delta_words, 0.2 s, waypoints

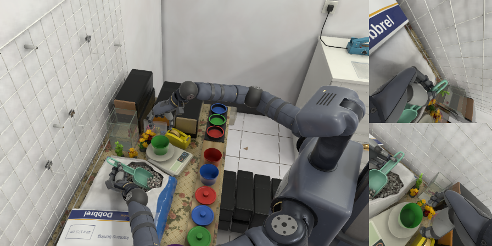R -77 881 946, -3 100 -1, -99 -3 12, 63, tips 15 7 124, 23 86 125, 7 84 125, -10 40 66, -21 39 59. L -234 919 751, -8 -1 100, 71 -71 5, 0, tips 17 -39 124, 20 -53 125, 5 -51 125, -12 -48 121, -27 -48 109. Base. Camera 1044, 2 67 74, 100 -3 0

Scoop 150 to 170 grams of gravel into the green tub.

R right 2 up 21 away 22 cw 1 tipleft 1 close 9t500503500i500499500m500499500r500500500l500500500 L right 7 down 14 near 2 tipnear 1 tipright 4t499469484i499519491m500508496r501505497l500500500 B500500500
